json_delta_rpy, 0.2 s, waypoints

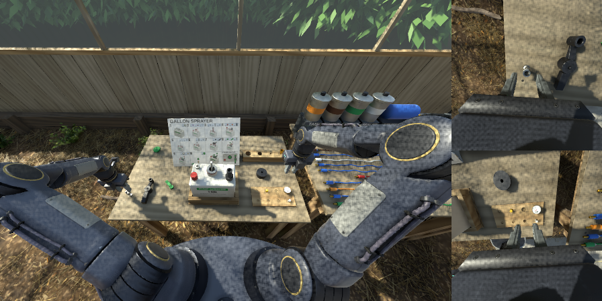R 441 -299 210, 0 0 -100, 0 -100 0, 24. L 417 535 66, 0 -1 -100, -1 -100 1, 41. Base. Head 0 49. Camera 51 1 797, 66 0 -75, 0 -100 0

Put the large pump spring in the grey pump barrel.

{"right": {"position": {"x": 2.9, "y": -45.4, "z": -12.5}, "rotation": {"roll": -0.5, "pitch": -0.2, "yaw": -1.0}}, "left": {"position": {"x": 0.1, "y": 0.0, "z": 0.1}}, "base": {"forward": 0.0, "left": -0.1, "turn_left": 0.0}}
